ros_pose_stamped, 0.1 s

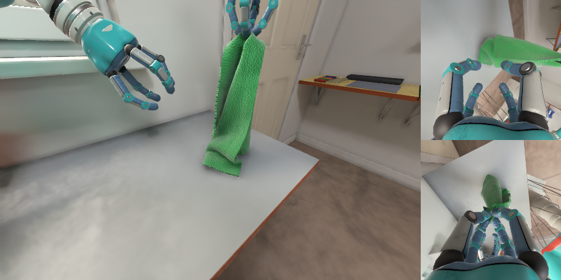R 507 -72 290, 1 0 -100, -89 45 -1, 2, tips 0 -8 123, 12 0 123, 0 8 123, -11 0 124. L 458 100 185, 17 -63 -76, 77 -40 50, 50, tips 0 32 123, 31 0 123, 0 -32 124, -32 0 123. Base. Head 0 33. Camera 167 -1 259, 84 0 -55, 0 -100 0
right_pose: {position: {x: 0.5071, y: -0.0721, z: 0.2895}, orientation: {x: -0.526, y: 0.851, z: -0.001, w: 0.004}}
right_gripper: {position: 0.0023}
right_thumb: {thumb_x: 0.0000, thumb_y: -0.0078, thumb_z: 0.1233}
right_index: {index_x: 0.0122, index_y: 0.0000, index_z: 0.1230}
right_middle: {middle_x: 0.0000, middle_y: 0.0079, middle_z: 0.1229}
right_ring: {ring_x: -0.0114, ring_y: 0.0000, ring_z: 0.1235}
left_pose: {position: {x: 0.4576, y: 0.0996, z: 0.1849}, orientation: {x: 0.832, y: 0.433, z: -0.076, w: 0.338}}
left_gripper: {position: 0.0505}
left_thumb: {thumb_x: 0.0000, thumb_y: 0.0319, thumb_z: 0.1232}
left_index: {index_x: 0.0312, index_y: 0.0000, index_z: 0.1231}
left_middle: {middle_x: 0.0000, middle_y: -0.0320, middle_z: 0.1236}
left_ring: {ring_x: -0.0316, ring_y: 0.0000, ring_z: 0.1235}
base: {forward: 0.0000, left: 0.0000, turn_left: 0.000}
head: {pan: 0.001, tilt: 0.576}

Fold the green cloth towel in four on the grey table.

right_pose: {position: {x: 0.5071, y: -0.0711, z: 0.2898}, orientation: {x: -0.526, y: 0.851, z: -0.001, w: 0.004}}
right_gripper: {position: 0.0000}
right_thumb: {thumb_x: 0.0000, thumb_y: 0.0202, thumb_z: 0.1020}
right_index: {index_x: -0.0242, index_y: 0.0000, index_z: 0.0916}
right_middle: {middle_x: 0.0000, middle_y: -0.0269, middle_z: 0.0910}
right_ring: {ring_x: 0.0256, ring_y: 0.0000, ring_z: 0.0903}
left_pose: {position: {x: 0.4571, y: 0.1005, z: 0.1833}, orientation: {x: 0.832, y: 0.433, z: -0.077, w: 0.337}}
left_gripper: {position: 0.0504}
left_thumb: {thumb_x: 0.0000, thumb_y: 0.0320, thumb_z: 0.1232}
left_index: {index_x: 0.0315, index_y: 0.0000, index_z: 0.1232}
left_middle: {middle_x: 0.0000, middle_y: -0.0318, middle_z: 0.1236}
left_ring: {ring_x: -0.0323, ring_y: 0.0000, ring_z: 0.1233}
head: {pan: 0.003, tilt: 0.576}
